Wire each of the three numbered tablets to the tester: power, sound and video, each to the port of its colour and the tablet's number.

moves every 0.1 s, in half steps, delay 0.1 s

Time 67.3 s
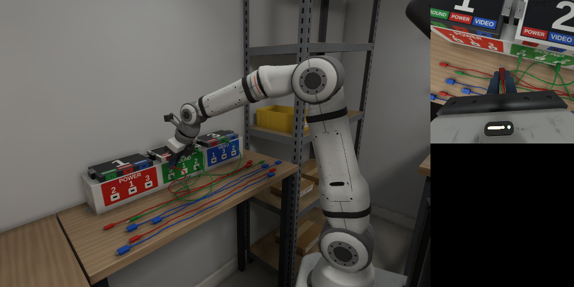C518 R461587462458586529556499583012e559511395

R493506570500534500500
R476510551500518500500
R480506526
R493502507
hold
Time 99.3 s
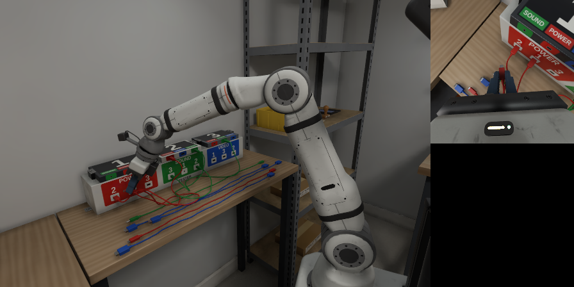C518 R430592431450586508515500599012e543516395

R514472531500556500500
R506474537500556500500
R493486546500556500500
R482496548500552500500
R472506546500538500500
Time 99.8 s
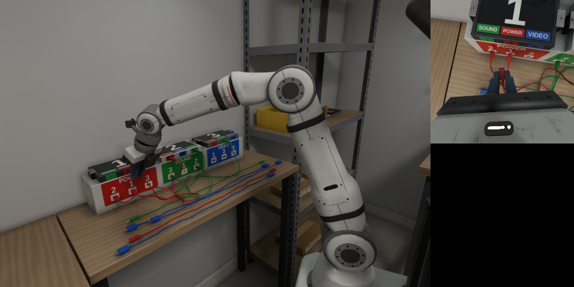C518 R433585441460586531562500579012e542516393

R471510539500520500500
R483508523500508500500
R495502507
hold
hold
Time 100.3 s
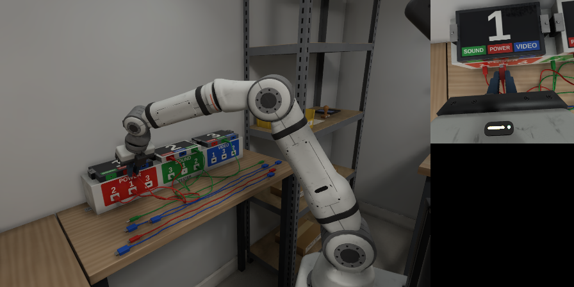C518 R428587449467586538576500566012e533520397

R499500501
R497500503
R494500508501500501500
R492500509504500502500
R492498509
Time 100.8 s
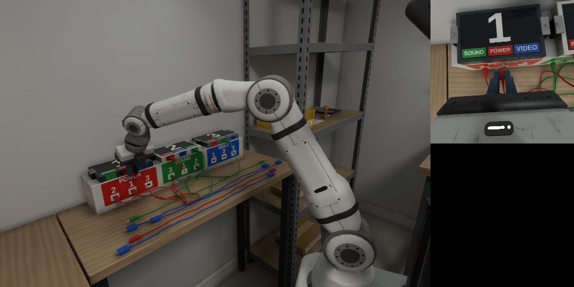C518 R427587450466586539575500566012e533521397

R493498507501500501500
R494500508
R495500507
R494500508
R492500509
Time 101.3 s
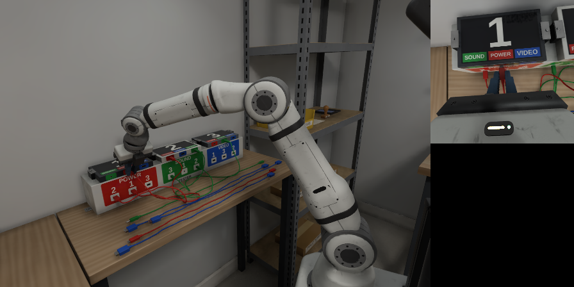C518 R425587452466585539575500566012e531522398

R491500514
R488502516
R486502518
hold
hold
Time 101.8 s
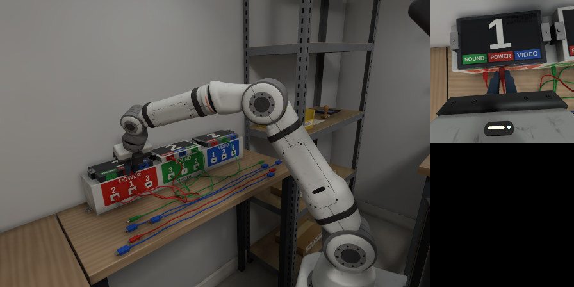C518 R424587453467586539575500566012e530523399

hold
R495500507
R500500503
hold
hold
R499498501500498500510
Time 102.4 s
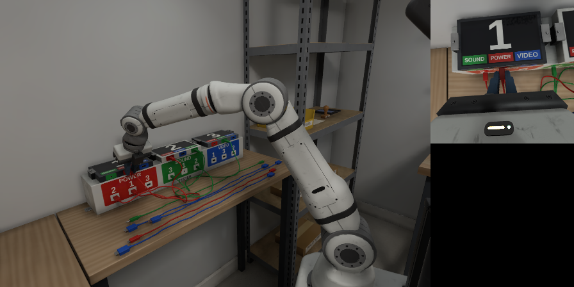C518 R424587453466585540575500566012e530522399

R499498501500498500507
R499500501501500501500
hold
R504496496
R521484479500502500500
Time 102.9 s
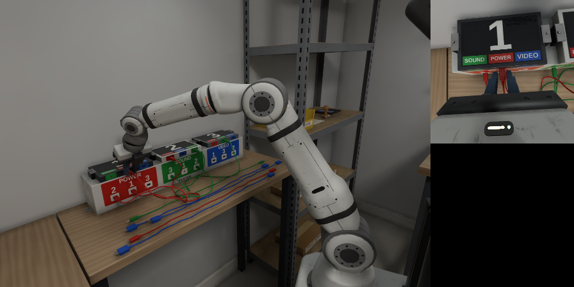C518 R424587453466585540575500566019e530522399

R545472463500506500500
R578464468501512499500
R603466489501520499500
R612476527503526500500
R608490559503530500500
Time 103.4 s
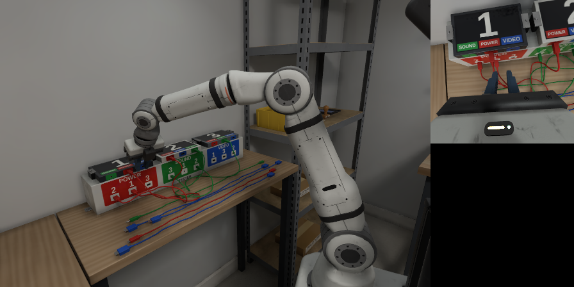C518 R440580447469585543581499559019e544515393

R604498579501534499500
R606500583501536499500
R606498583501536499500
R604498584501538499500
R603500583503540500500
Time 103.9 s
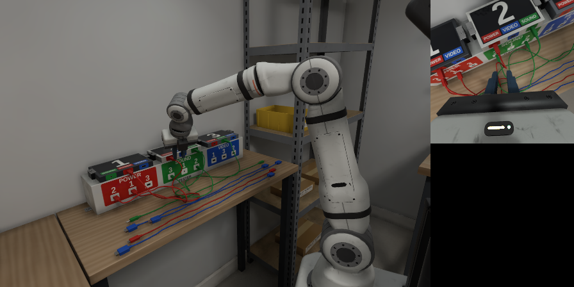C518 R469579466484584552595499532019e558511392

R604500584504540499500
R606500583503542497500
R604500584503542497500
R603500583504542499500
R604498581504542499500
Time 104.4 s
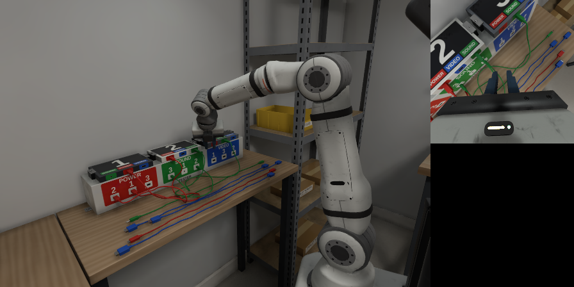C518 R497579488505583556600498494019e562510396

R606500583503540500500
R604500584503540500500
R604500581503538497500
R601500581503538497500
R601502581504536499500
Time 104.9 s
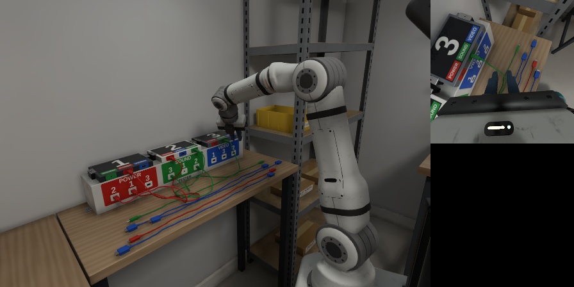C518 R525579510525581552591498458019e562512405

R600510580503534500500
R589538571501532499500
R574570560503528497500
R546600537503524497500
R523612514503520500500
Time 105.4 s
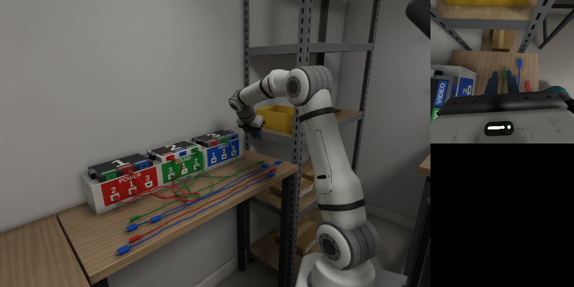C518 R550587529541580544574499433019e562518421

R505600503501512499500
R500572500500504500500
R499536499
hold
R500500500
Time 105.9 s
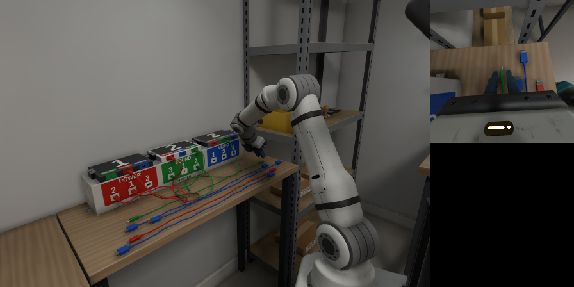C518 R553609531545580540567500426019e559523430

hold
R500502500
R499510501500502500500
R496522501500504500500
R497526500
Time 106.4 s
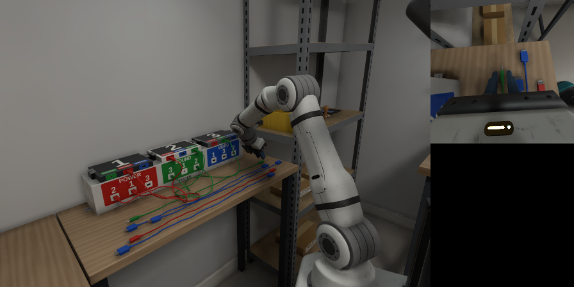C518 R553611531545580540566500425019e558523431

R499524499
R500520500
R500516500
R501508499
hold
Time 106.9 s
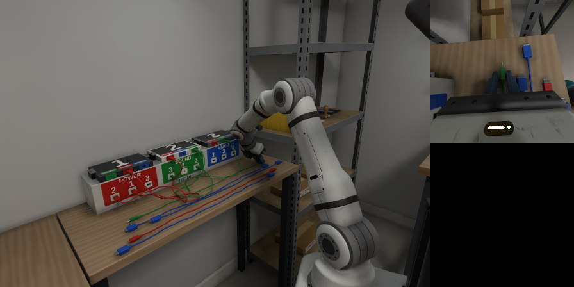C518 R552616532545580539566500425019e557525433

hold
R500502500500500500481
hold
hold
hold
hold
